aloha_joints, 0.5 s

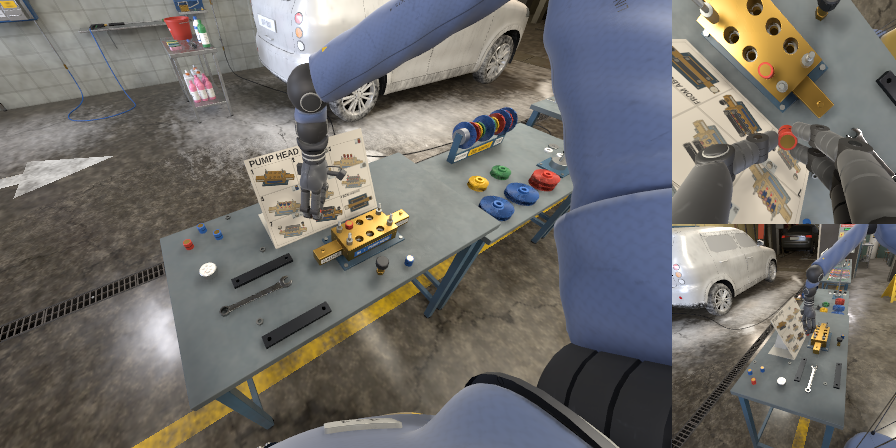R joints 121 25 -131 112 -55 16 25, 711 -119 151, 0 0 -100, -84 54 0, 14, tips 0 -17 176, 15 19 178, -15 19 178. Torso joints 720. Base. Head -15 46. Camera 135 -25 696, 67 -18 -72, -26 -97 0
[2.108, 0.436, -2.284, 1.962, -0.968, 0.276, 0.432, 0.09, 0.000, -0.017, 0.176, 0.015, 0.019, 0.178, -0.015, 0.019, 0.178, 0.720, 0.000, 0.000, 0.000, -0.261, 0.805]

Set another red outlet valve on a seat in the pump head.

[2.129, 0.621, -2.342, 1.989, -1.018, 0.245, -0.450, 0.00, 0.000, -0.004, 0.171, 0.015, 0.010, 0.174, -0.015, 0.010, 0.175, 0.719, 0.000, 0.000, 0.000, -0.261, 0.805]
